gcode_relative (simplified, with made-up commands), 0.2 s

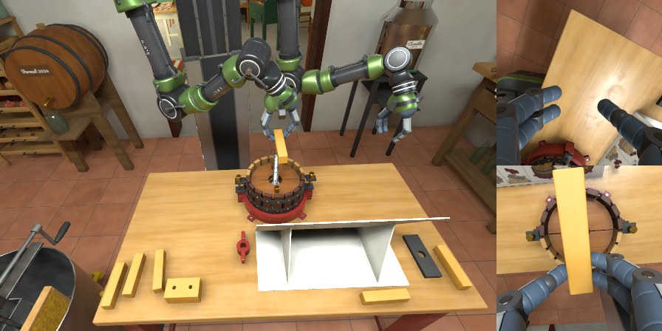R 356 101 287, 0 0 -100, -25 -97 0, 20, tips 0 -19 144, 12 18 147, -12 18 146. L 382 500 213, 0 0 -100, 100 8 0, 40, tips 0 29 146, 12 -27 147, -12 -28 147. Base. Camera 916 -142 730, -71 18 -68, 28 96 -3

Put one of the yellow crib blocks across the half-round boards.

T1 G91 G1 X-8.2 Y20.9 Z-38.4 A0.0 B0.1 C-0.2 S4.9
T2 G91 G1 X-0.1 Y0.3 Z-0.1 A0.0 B0.0 C0.0 S40.0
